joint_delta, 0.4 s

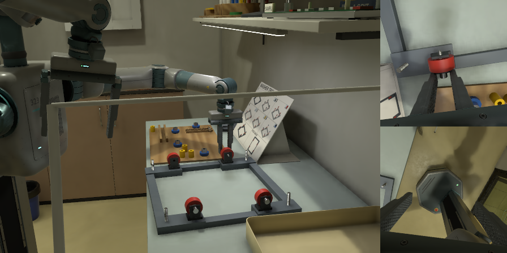R joints 159 42 -132 130 -35 80 -60, 335 -224 356, -21 0 -98, -85 -50 18, 128. L joints 82 60 -86 92 -94 88 -38, 614 450 64, -1 1 -100, -94 -34 1, 26. Torso joints 661. Base. Camera 711 -952 594, -16 94 -29, 99 16 -3

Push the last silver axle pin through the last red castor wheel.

R500500500501500500500500 L501503501500502501497500
